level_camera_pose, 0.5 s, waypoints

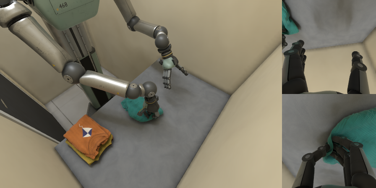R 59 741 355, 12 99 -12, -73 17 66, 0, tips 0 -5 144, 23 18 145, 0 13 150, -23 5 145. L 203 612 528, 42 78 -46, 82 -11 56, 126, tips 0 76 145, 23 -74 147, 0 -74 147, -23 -74 147. Base. Camera 785, -1 82 57, 100 2 0
R515685339512599488427517566000t500500500i500500500m500500500r500500500 L551653382542578454582489556126t500500500i500500500m500500500r500500500 B500500500

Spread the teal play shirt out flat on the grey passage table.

R515686338512599488427517566046t500473501i500513501m500518496r500525502 Li500501500r500501500
